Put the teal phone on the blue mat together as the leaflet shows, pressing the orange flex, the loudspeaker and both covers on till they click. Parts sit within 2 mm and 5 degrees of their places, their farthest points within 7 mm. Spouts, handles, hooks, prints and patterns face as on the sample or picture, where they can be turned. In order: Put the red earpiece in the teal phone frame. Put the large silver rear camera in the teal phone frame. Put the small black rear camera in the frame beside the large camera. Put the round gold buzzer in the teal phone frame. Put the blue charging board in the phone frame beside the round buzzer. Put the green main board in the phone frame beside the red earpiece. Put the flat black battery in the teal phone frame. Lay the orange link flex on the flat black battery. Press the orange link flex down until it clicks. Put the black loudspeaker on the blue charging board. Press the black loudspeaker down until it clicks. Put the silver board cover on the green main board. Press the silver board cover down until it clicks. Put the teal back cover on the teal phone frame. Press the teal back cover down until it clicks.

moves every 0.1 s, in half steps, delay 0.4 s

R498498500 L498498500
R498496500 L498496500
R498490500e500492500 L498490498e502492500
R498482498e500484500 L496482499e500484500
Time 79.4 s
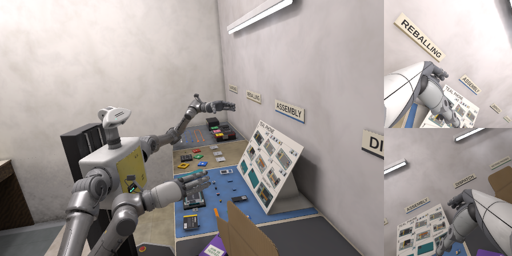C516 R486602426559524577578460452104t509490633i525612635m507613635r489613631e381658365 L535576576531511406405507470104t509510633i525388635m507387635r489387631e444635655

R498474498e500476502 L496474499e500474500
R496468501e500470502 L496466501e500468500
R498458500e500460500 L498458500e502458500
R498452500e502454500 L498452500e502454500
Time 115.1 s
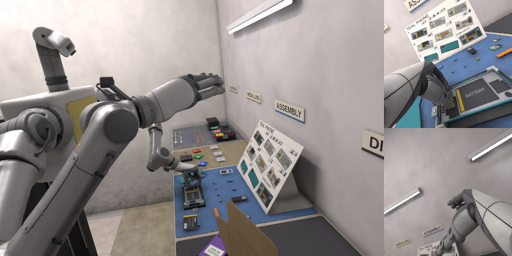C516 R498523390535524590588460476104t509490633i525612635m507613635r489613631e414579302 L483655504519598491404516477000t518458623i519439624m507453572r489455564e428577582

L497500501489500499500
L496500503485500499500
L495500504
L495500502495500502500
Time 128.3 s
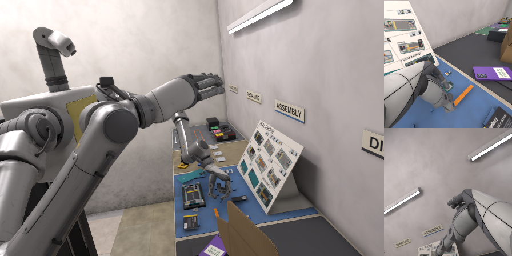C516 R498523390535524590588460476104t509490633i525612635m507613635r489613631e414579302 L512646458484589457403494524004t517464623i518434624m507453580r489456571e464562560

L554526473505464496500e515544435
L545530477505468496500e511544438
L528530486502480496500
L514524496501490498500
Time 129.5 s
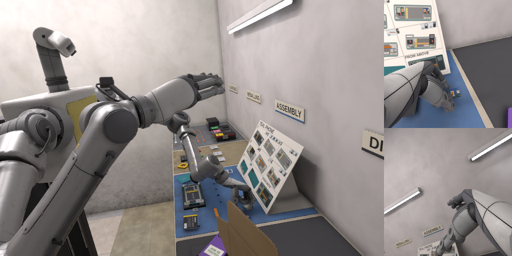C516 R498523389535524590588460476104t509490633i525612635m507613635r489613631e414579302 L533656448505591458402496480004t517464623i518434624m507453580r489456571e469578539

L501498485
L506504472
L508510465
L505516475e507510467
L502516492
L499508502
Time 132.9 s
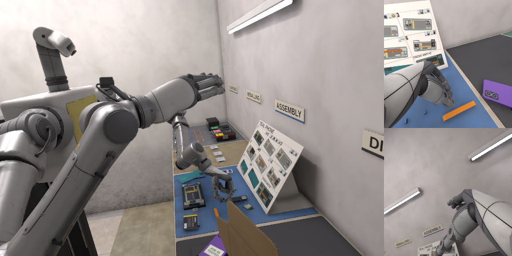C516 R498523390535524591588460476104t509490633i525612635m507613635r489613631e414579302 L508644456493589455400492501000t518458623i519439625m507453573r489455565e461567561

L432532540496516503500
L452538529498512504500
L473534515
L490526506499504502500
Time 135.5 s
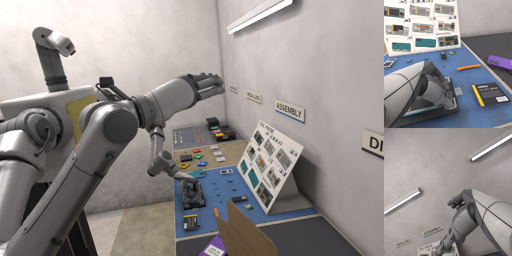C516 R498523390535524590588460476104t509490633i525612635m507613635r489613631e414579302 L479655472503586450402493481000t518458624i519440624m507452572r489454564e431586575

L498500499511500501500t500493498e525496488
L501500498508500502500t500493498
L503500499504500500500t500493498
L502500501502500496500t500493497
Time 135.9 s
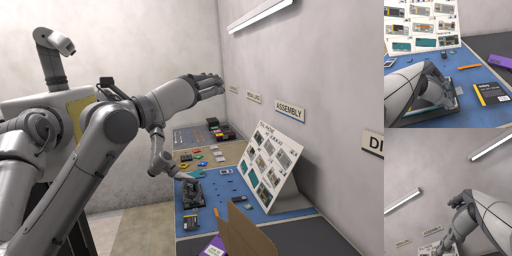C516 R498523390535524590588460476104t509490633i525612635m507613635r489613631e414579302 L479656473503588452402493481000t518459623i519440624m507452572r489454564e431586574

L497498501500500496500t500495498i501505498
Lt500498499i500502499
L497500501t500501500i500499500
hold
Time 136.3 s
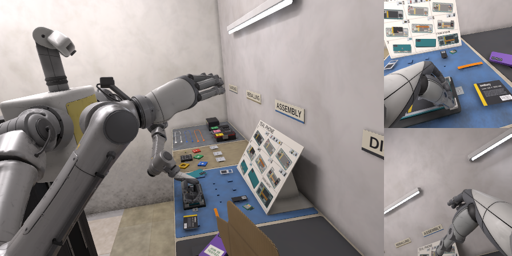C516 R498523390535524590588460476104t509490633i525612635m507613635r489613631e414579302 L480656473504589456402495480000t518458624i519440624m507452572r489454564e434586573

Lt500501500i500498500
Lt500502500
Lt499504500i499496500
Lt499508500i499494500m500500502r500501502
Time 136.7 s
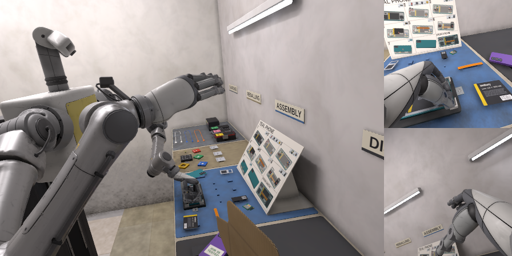C516 R498523390535524590588460476104t509490633i525612635m507613635r489613631e414579302 L479656473504589455402495480000t518459624i519440624m507452572r489454564e433586573

Lt499505499i499495500m500499503r500502505
Lt500502499i500498500m500499504r500501505
Li500501500m500500502r500501505
Lm500500502
Lt500499500m499500502
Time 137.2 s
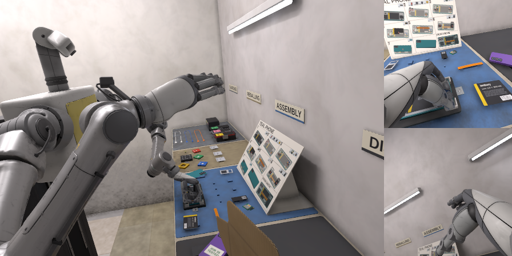C516 R498523390535524590588460476104t509490633i525612635m507613635r489613631e414579302 L479656473504589455402495480005t517464623i518435624m507452572r489455565e433586573

Lr500500501
Lm500500502
L500496500m500500502
L500490500
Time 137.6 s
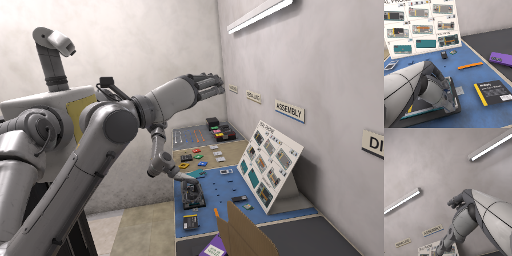C516 R498523390535524590588460476104t509490633i525612635m507613635r489613631e414579302 L479656473504589455402495480005t517464623i518434624m507452577r489456571e433586573

L500482500t500501500i500499500m500500502
L512470495503500499500m500501501
L528460486507500499500m500501501
L556460474512502500500m500501501e569478465
L578468463516502500500e588476448
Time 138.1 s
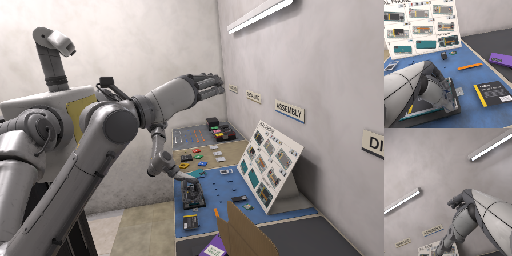C516 R498523390535524590588460476104t509490633i525612635m507613635r489613631e414579302 L480655473505589455402495480005t517464623i518434624m507452578r489456571e434586573

L593482455519502499500e591480434
L597494453519502499500e586484422
L593506455519500499500e577488419
L587516459519500499500e564494421
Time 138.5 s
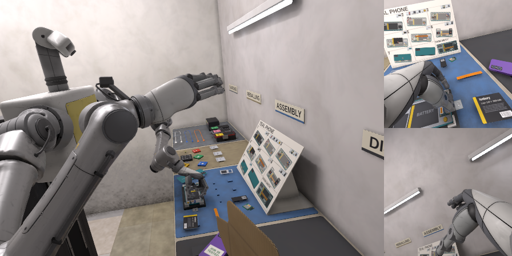C516 R498523390535524590588460476104t509490633i525612635m507613635r489613631e414579302 L493647467504593464402497481006t517465623i518433624m507453580r489456571e446582567

L568526467514500499500e544504433
L548532479510500499500e523510449
L525532491e508514468
L508524498
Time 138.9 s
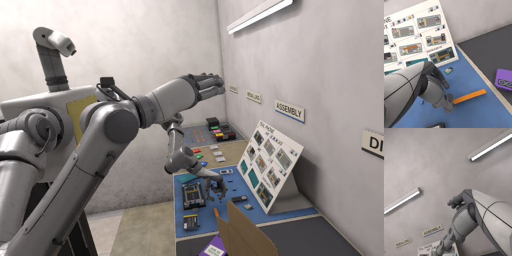C516 R498523389535524590588460476104t509490633i525612635m507613635r489613631e414579302 L511649459504597475402499481006t517465623i518433624m507453580r489456571e462579551

L499514502
hold
hold
hold
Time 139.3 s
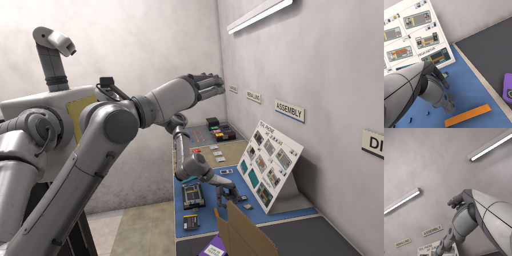C516 R498523389535524590588460476104t509490633i525612635m507613635r489613631e414579302 L518655456504598480402500481006t517465623i518433624m507453580r489456571e465581543

hold
hold
hold
L505498503500496500500
L515498506500490500500
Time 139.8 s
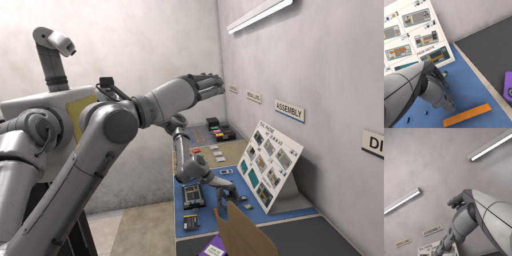C516 R498523389535524590588460476104t509490633i525612635m507613635r489613631e414579302 L518656456504598479402501481006t517465623i518433624m507453580r489456571e465582543

L530498507500480500500
L544498511500470500500
L553500511502464501500e517506457
L555502512502462501500e518506451
L554506509501464498500e515510449
L547508510501468498500
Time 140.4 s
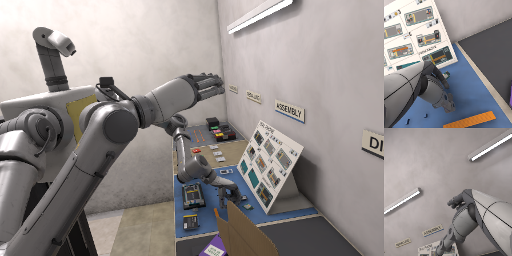C516 R498523389535524590588460476104t509490633i525612635m507613635r489613631e414579302 L523656457506598480404500471006t517465623i518433624m507453580r489456571e466583539

L530512507501478498500
L511512504
L501508503
hold
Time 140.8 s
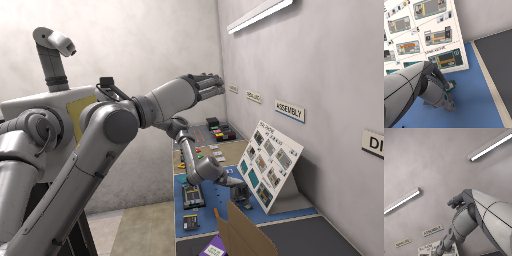C516 R498523389535524590588460476104t509490633i525612635m507613635r489613631e414579302 L535658459511598483415500447006t517465623i518433624m507453580r489456571e469585530

hold
Lt500498500i500502500
Lt501495500i501506500
Lt501495500
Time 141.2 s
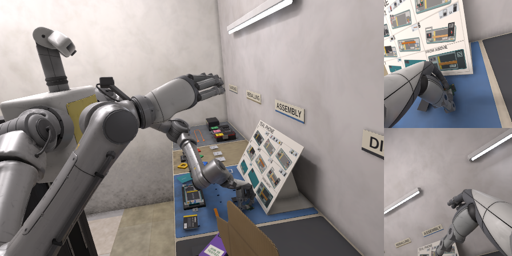C516 R498523389535524590588460476104t509490633i525612635m507613635r489613631e414579302 L538660459512598484419500442006t517465623i518433624m507453580r489456571e469587528

Lt501494500i501506500
Lt500498499i500502499
Lt501495498i501505497m500500498r500500498
Lt501494497i501506496m500500496r500500497
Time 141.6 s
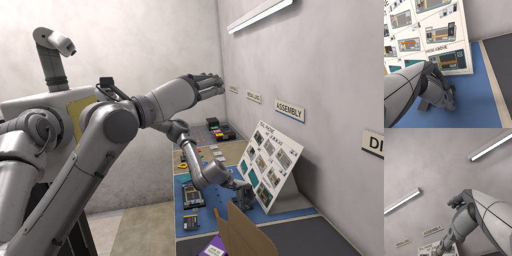C516 R498523389535524590588460476104t509490633i525612635m507613635r489613631e414579302 L538660459512598484419500442001t518462623i519437625m507453580r489456571e469587528

Lt501493498i501507497r500500497
Lm500500497r500500497
Lt501493498m500500497r500500497
hold
L499498502m500500497r500500497
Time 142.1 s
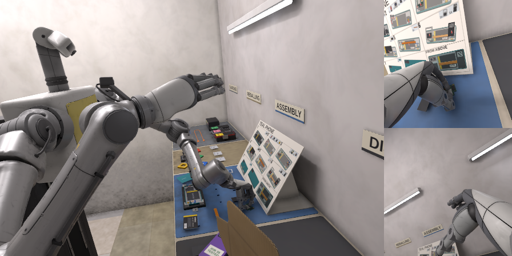C516 R498523389535524590588460476104t509490633i525612635m507613635r489613631e414579302 L538660459512598484419500442001t518462623i519437624m507453577r489456569e469587528

L499492502m500500497r500499497
L496482503
L488466509500508500500m500499498r500499498
L480456516500518500500e503470545
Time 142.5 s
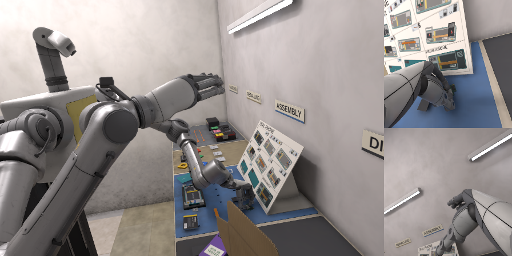C516 R498523389535524590588460476104t509490633i525612635m507613635r489613631e414579302 L538660459512598484419500442001t518462623i519437625m507453574r489456566e469586528

L469458524502530501500e499462561
L460466531502536501500e492462569
L457476533501538503500
L458480531501538503500
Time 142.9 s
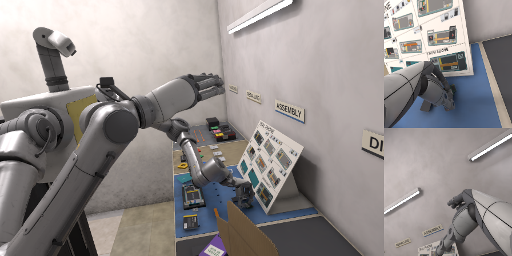C516 R498523389535524591588460476104t509490633i525612635m507613635r489613631e414579302 L536655460511598483416501445001t518462623i519437625m507452571r489455563e469583533

L458484531501538503500
L457488533501538503500
L458490534501540503500e480462557
L459490532502540501500e480458553
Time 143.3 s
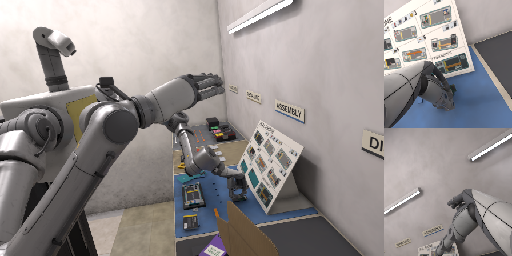C516 R498523390535524590588460476104t509490633i525612635m507613635r489613631e414579302 L527648467506598483404501471001t518462623i519437625m507452570r489455562e466576548

L458490531502538501500
L458492531501538503500
L458494531501538503500
L459494532501538503500
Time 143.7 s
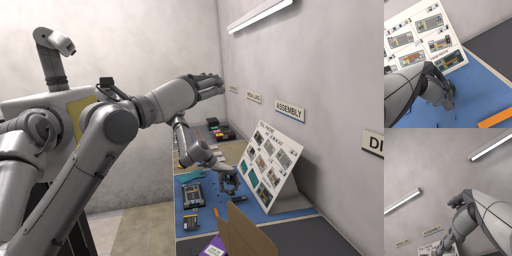C516 R498523390535524590588460476104t509490633i525612635m507613635r489613631e414579302 L519646473500599483400500499001t518462623i519437625m507452570r489455562e461568560

L459496532501538503500
L459496530501538503500
L459498530501538503500e488454525
L458498531501538503500e491454520
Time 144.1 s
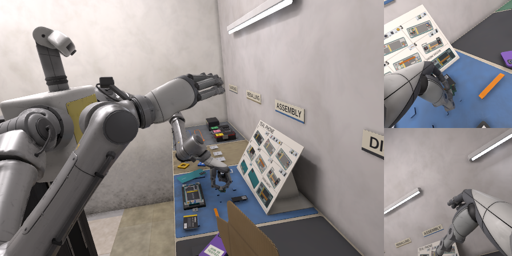C516 R498523390535524591588460476104t509490633i525612635m507613635r489613631e414579302 L511645479495599485403499523001t518462623i519437625m507452570r489455562e456561570

L458500531501538503500e492454518
L458502531501538503500e499452511
L459502530502538501500
L459502530502538501500
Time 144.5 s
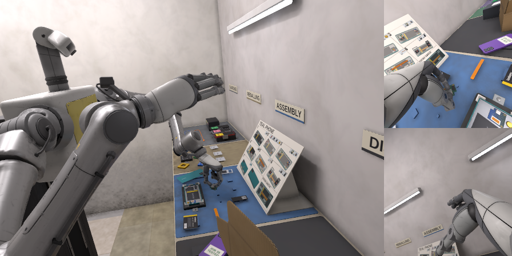C516 R498523390535524590588460476104t509490633i525612635m507613635r489613631e414579302 L502645485490599488413497549001t518462623i519437625m507452570r489455562e452552576

L459504530501538503500
L459504530503538504500
L459508530503538504500
L458510531503538504500
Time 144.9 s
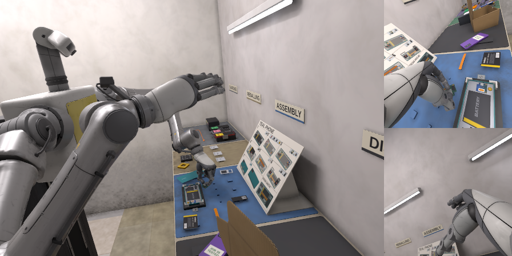C516 R498523390535524590588460476104t509490633i525612635m507613635r489613631e414579302 L494645492487599493430496571001t518462623i519437625m507452570r489455562e451543579

L458514531504538502500
L459516530504538502500
L462524527503536504500
L467530523501530503500
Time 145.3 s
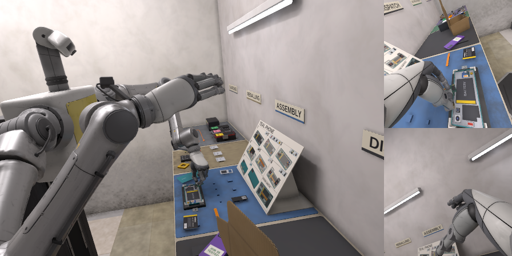C516 R498523390535524590588460476104t509490633i525612635m507613635r489613631e414579302 L485646498485599498452495588001t518462623i519437625m507452570r489455562e453534577

L482530513502518501500
L493522505
L497512501
L497504501
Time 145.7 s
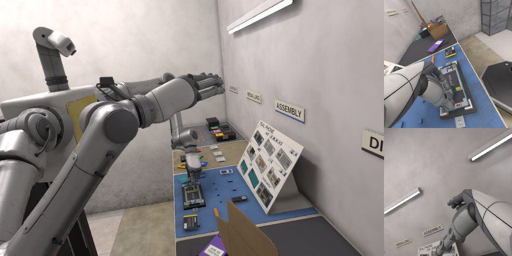C516 R498523390535524590588460476104t509490633i525612635m507613635r489613631e414579302 L477651504484599503477493597001t518462623i519437625m507452570r489455562e458531574

hold
hold
hold
hold
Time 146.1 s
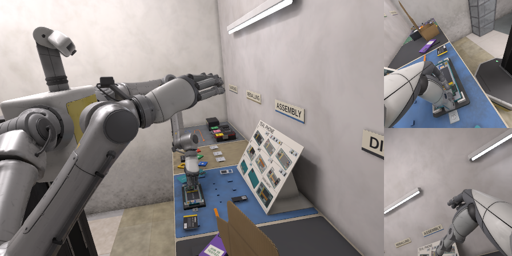C516 R498523390535524590588460476104t509490633i525612635m507613635r489613631e414579302 L475655505484599504482493598001t518462623i519437625m507452570r489455562e459533573

hold
L499500502500498504500
L499502502500496509500
L500504500501498507500
hold
L496500498
L493500496
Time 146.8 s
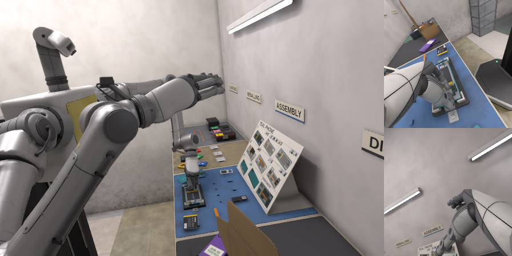C516 R498523390535524590588460476104t509490633i525612635m507613635r489613631e414579302 L475655506481598504480492598001t518462623i519437625m507452570r489455562e460532571

hold
L497500501497500501500t501495498i500505498m500500499r500499500
Lt500498499i500502499m500500499r500499500
Lt500501500i500499500m500500501r500501500
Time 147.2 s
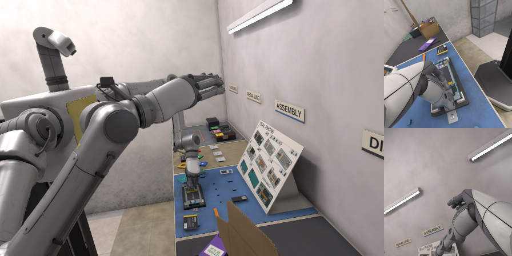C516 R498523390535524590588460476104t509490633i525612635m507613635r489613631e414579302 L475656505479598505481491598001t518462623i519437625m507452570r489455562e461532570

Lm500500501r500501500
Lt500501500i500498500
Lt500503500i500497500m500501503r500500503
Lm500501506r500501506
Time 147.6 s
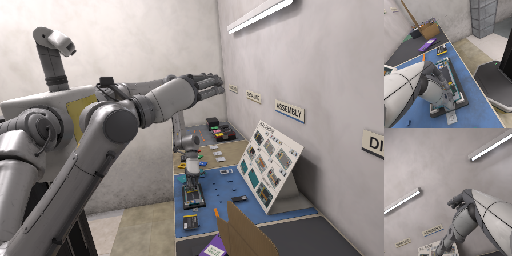C516 R498523390535524590588460476104t509490633i525612635m507613635r489613631e414579302 L475656505479598503481492598002t517462623i519437625m507452570r489454562e461533570

Lt500502499i500499499m500500506r500501506
Lm500500506r500501505
Lr500500504
Li499500500
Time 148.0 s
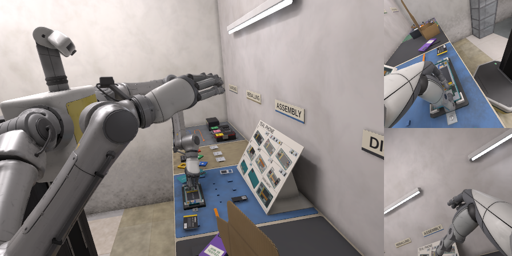C516 R498523390535524590588460476104t509490633i525612635m507613635r489613631e414579302 L475656505479598503481492598005t517465623i519434625m507453575r489456566e461533570

Lm500500501
Lt500499500m500500501
hold
hold
